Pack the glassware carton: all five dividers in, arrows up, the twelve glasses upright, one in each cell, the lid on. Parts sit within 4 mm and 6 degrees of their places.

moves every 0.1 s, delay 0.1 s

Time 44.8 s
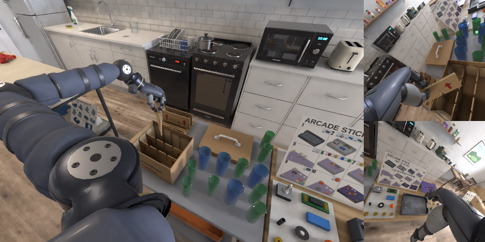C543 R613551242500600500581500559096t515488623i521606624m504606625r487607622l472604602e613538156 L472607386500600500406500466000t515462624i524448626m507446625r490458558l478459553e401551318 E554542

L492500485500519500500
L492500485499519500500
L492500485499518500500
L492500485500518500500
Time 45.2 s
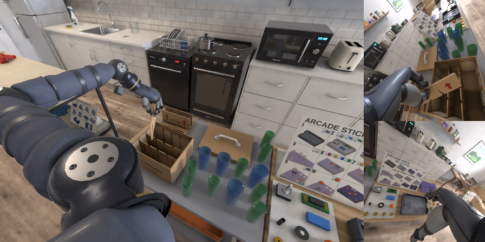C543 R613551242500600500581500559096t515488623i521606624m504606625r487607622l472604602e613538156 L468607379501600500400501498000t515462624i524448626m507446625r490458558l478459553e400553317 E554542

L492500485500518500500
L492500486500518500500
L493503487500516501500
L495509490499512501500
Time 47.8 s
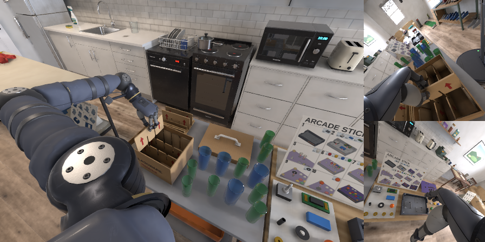C543 R613551242500600500581500559096t515488623i521606624m504606625r487607622l472604602e613537157 L464621371505600494411507544000t515462624i524448626m507446625r490458558l478459553e404556323 E554542

hold
L500501500
L500503500
L500505500
L500506500
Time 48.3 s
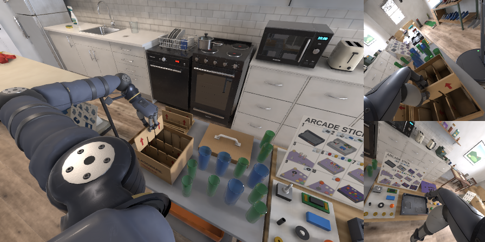C543 R613551242500600500581500559096t515488623i521606624m504606625r487607622l472604602e613538157 L464621371505600494411507544000t515462624i524448626m507446625r490458558l478459553e404556323 E554542

hold
hold
hold
L500504500
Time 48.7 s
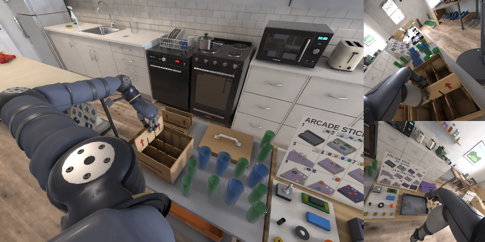C543 R613551242500600500581500559096t515488623i521606624m504606625r487607622l472604602e613538157 L464623371505600494411507544000t515462624i524448626m507446625r490458558l478459553e404556323 E554542

L500508500
L500513500
L500517500
L500520500
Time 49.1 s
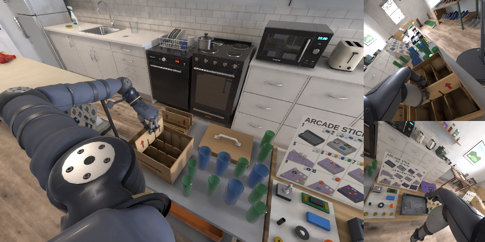C543 R613551242500600500581500559096t515488623i521606624m504606625r487607622l472604602e613538157 L464626371505600494411507544000t515462624i524448626m507446625r490458558l478459553e404557324 E554542

L500521501
L500521500
L500522500
L500522500500500500500
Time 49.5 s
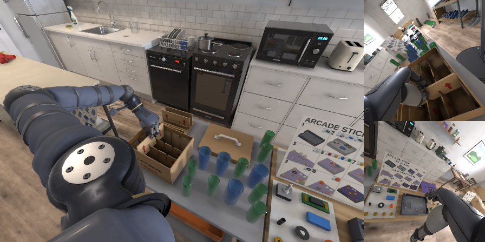C543 R613551242500600500581500559096t515488623i521606624m504606625r487607622l472604602e613538157 L464635371505600494411507544000t515462624i524448626m507446625r490458558l478459553e406557327 E554542

L500521500
L500518500
L500514500
L500510500
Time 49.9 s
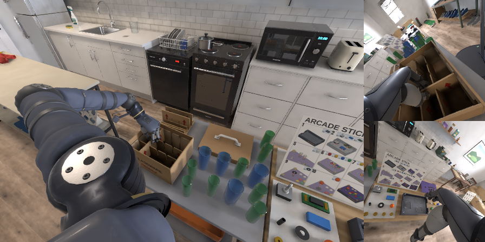C543 R613551242500600500581500559096t515488623i521606624m504606625r487607622l472604602e613538157 L464644371505600494411507544000t515462624i524448626m507446625r490458558l478459553e409558330 E554542

L500507499
hold
hold
L500500500
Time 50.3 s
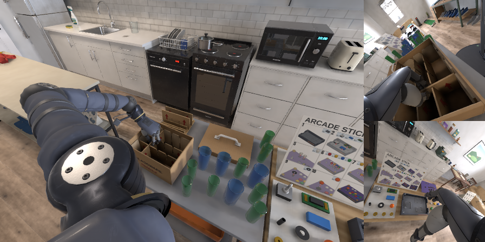C543 R613551242500600500581500559096t515488623i521606624m504606625r487607622l472604602e613538157 L464648371505600494411507544000t515462624i524448626m507446625r490458558l478459553e411558331 E554542

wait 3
Lt500497499i500502499m500502499
Lt501500500i500501500m500501500
Lt500501500i500498500m500498500
Lt500503500i500497500m500497500
Lt500504500i500496500m500496500
Lt500507500i500490500m500493500r500500502l500500502
Lt500504500r500501504
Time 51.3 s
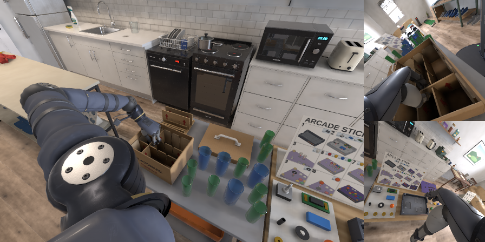C543 R613551242500600500581500559096t515488623i521606624m504606625r487607622l472604602e613538157 L464648371505600494411507544007t515465624i524445626m507443625r490458558l478459553e411558331 E554542

Ll501502503
Li499499499r500500504l501502503
Lr500499503l501501504
L500493500r500500502
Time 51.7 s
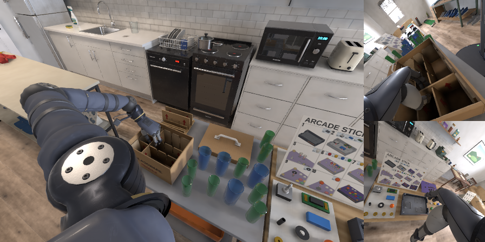C543 R613551242500600500581500559096t515488623i521606624m504606625r487607622l472604602e613538157 L464648371505600494411507544017t515469624i524436625m507437625r490459562l479461556e411558332 E554542

L500482500r500500502
L500469500l500500501
L500458500r500501501
L502454502500498500500r500501501
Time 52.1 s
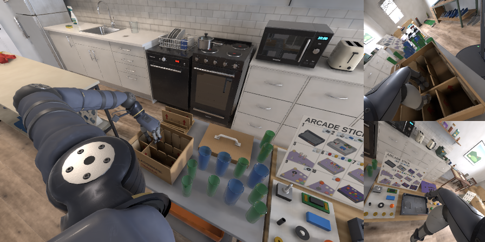C543 R613551242500600500581500559096t515488623i521606624m504606625r487607622l472604602e613538156 L464640371505600494411507544017t515469624i523437625m507437625r490459565l479461559e408557328 E554542

L504458508499493500500e492499489
L507469514499488501500e497501496
L510483518500484501500
L511493520500482501500
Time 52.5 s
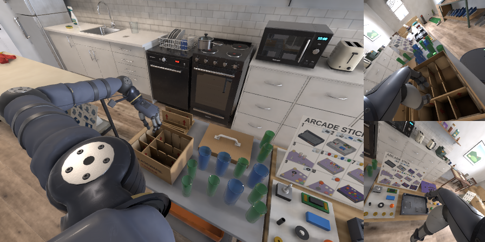C543 R613551242500600500581500559096t515488623i521606624m504606625r487607622l472604602e613538157 L465623375505600494407507535017t515469624i523437625m507437625r490460566l478461559e405557324 E554542

L511498520500482501500
L511499520500482501500
L510500520501482501500
L510500520501482501500
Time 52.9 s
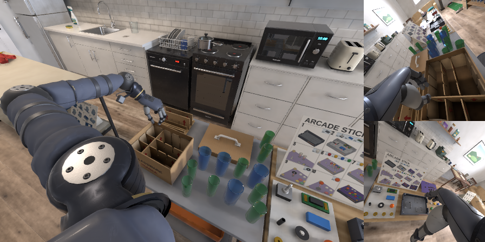C543 R613551242500600500581500559096t515488623i521606624m504606625r487607622l472604602e613538156 L470621383505600495401505509017t515469624i523437625m507437625r490460566l478461559e406556326 E554542

L511500519500483501500
L511500520501483501500
L510500520501482501500
L510500519501482501500
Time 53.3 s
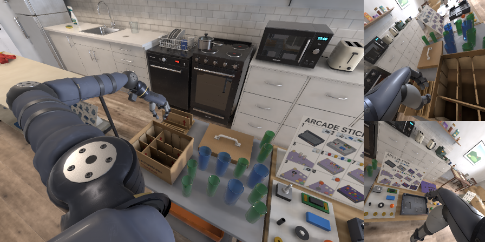C543 R613551242500600500581500559096t515488623i521606624m504606625r487607622l472604602e613538156 L475622392504600497402504483017t515469624i523437625m507437625r490460566l478461559e408555328 E554542

L511499519501482501500
L511500520501482501500
L511500520500482501500
L510500520500482501500
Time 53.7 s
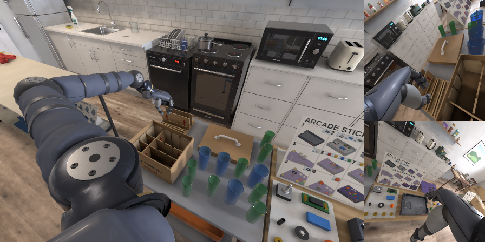C543 R613551242500600500581500559096t515488623i521606624m504606625r487607622l472604602e613538157 L479622401503600498410502457017t515469624i523437625m507437625r490460566l478461559e411554332 E554542

L510500520501482501500
L510500519501482501500
L511500519500482501500
L511500520500482501500
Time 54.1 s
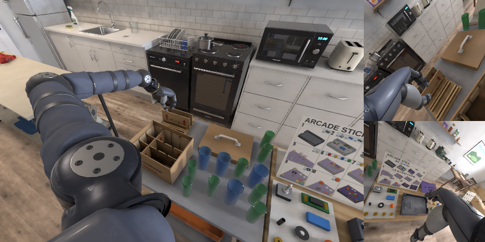C543 R613551242500600500581500559096t515488623i521606624m504606625r487607622l472604602e613538156 L484622409502600499425501434017t515469624i523437625m507437625r490460566l478461559e415553336 E554542

L510501521501482501500
L510505520501483501500
L510512518500484501500
L508518513500487501500
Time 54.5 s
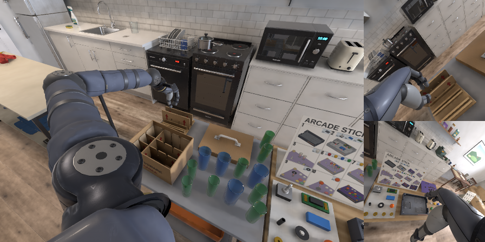C543 R613551242500600500581500559096t515488623i521606624m504606625r487607622l472604602e613538157 L488623418501600500444500417017t515469624i523437625m507437625r490460566l478461559e422554342 E554542

L504522507501492501500
L501519503
L500511501500499500500
L500505500
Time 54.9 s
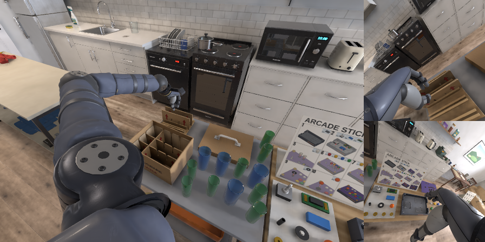C543 R613551242500600500581500559096t515488623i521606624m504606625r487607622l472604602e613538156 L490631422500600500456500410017t515469624i523437625m507437625r490460566l478461559e427556345 E554542

hold
hold
hold
L499511499t500501500i500499500m500499500
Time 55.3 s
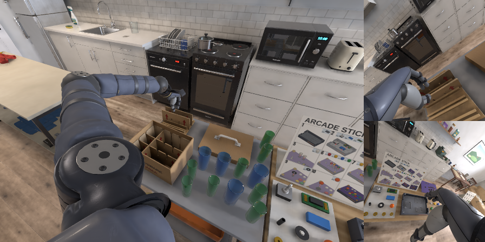C543 R613551242500600500581500559096t515488623i521606624m504606625r487607622l472604602e613538157 L490632422500600500456500410017t515469624i523437625m507437625r490460566l478461559e428557346 E554542

L499523499
L500529499
L501528499
L500519500
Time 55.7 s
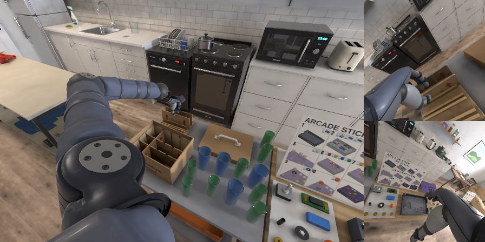C543 R613551242500600500581500559096t515488623i521606624m504606625r487607622l472604602e613538156 L490642422500600500456500410019t515470624i523436625m507436625r490460566l478461559e430558347 E554542

L500509500
L499503500
hold
Li500500501m499498501
